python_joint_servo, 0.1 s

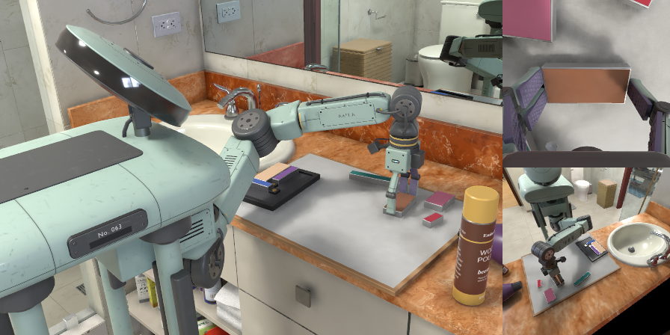R joints -30 115 80 84 -114 -101 18, 732 -155 32, 0 0 -100, -97 -23 0, 93. Torso joints 561. Base. Camera -269 -825 673, 57 71 -42, 76 -65 -6
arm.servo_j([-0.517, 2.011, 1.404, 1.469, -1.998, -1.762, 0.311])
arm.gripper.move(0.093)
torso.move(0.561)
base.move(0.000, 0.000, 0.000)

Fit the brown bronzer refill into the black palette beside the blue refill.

arm.servo_j([-0.510, 2.022, 1.390, 1.446, -2.005, -1.785, 0.326])
arm.gripper.move(0.086)
